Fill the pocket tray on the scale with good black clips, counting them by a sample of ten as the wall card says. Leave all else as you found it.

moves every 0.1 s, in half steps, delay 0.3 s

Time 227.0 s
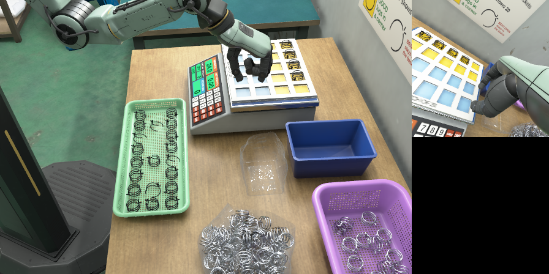C545 R520659463501600499600499494020t519529648i520584650m508552589r487549580e412631484

R422522460501462504500
R426536462500462503500
R429544462501464502500
R429548462501464502500
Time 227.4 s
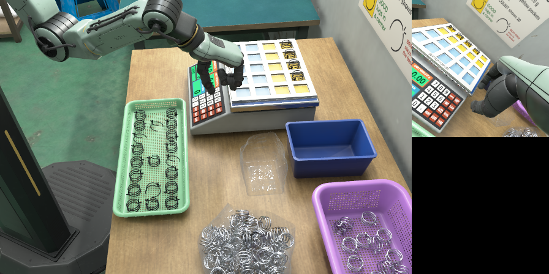C545 R502659454501600500597499522020t519529648i520584650m508552589r487549580e402636478

R426552462501462502500
R423552461501462502500
R422554460500464503500
R421556458500464503500
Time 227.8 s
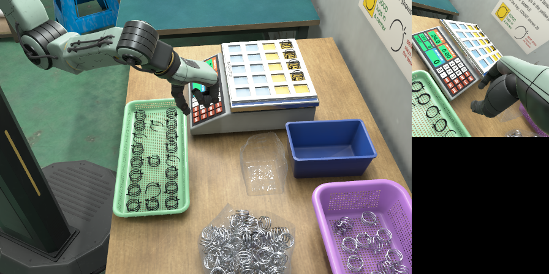C545 R486668445501600500587499549020t519529648i520584650m508552589r487549580e395638473

R426556462501468502500
R434554466501472502500
R457548477500482503500
R479538488
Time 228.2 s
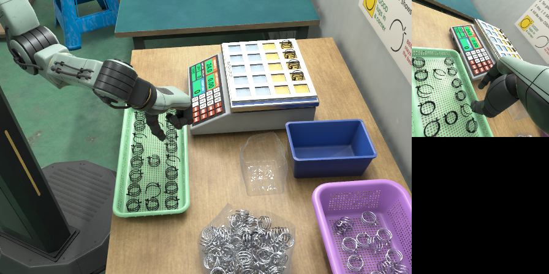C545 R469680437501600500570499572020t519529648i520584650m508552589r487549580e389639469

R493522497
R498508501498500501500
R500500500
hold
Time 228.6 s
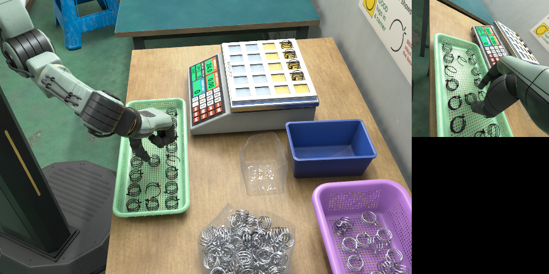C545 R459691431500600501559499580020t519529648i520584650m508552589r487549580e387639466

hold
hold
R501516502
R501530502
R498528501
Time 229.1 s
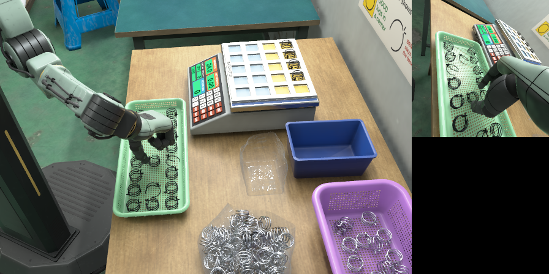C545 R459692431500600500559500581020t519529648i520584650m508552589r487549580e387639466

R500518500t500501500i500497500
R500510500t500505500i501494500
R500504500
R500502500t500504500i501494500
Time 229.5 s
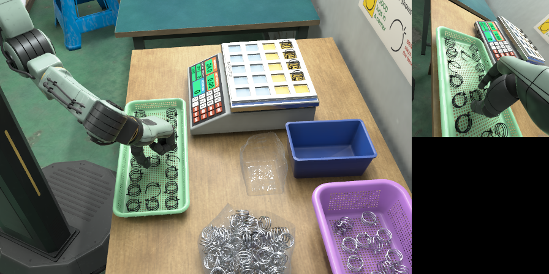C545 R459697431500600500559500581020t519529648i520584650m508552589r487549580e387639467

Rt500501500i500497499
Rt501505499i501493498m500500497r500500497
Rm500500496r500500496
Rt501507499i501493499
Rm500500496r500500497
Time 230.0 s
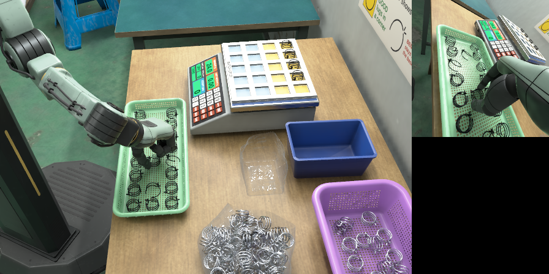C545 R459698431500600500559500581015t519531649i521579651m508552589r487549580e387639467

R500490500m500500496r500500497
R500470500m500500496r500500497
R510448503500508500500m500500496r500501497
R527432510500520500500t500506499i500495499r500501497
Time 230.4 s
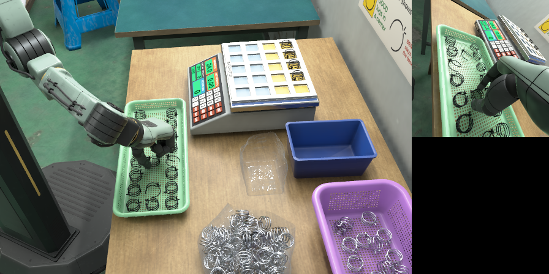C545 R459698431500600500559500581014t520532649i521578650m508553585r487549575e387639467

R548430520500528500500i500494498m500501498
R569438527500532500500t500506498r500501498
R578446530500534500500i501493498m500500499
R580448529500536500500m500500499
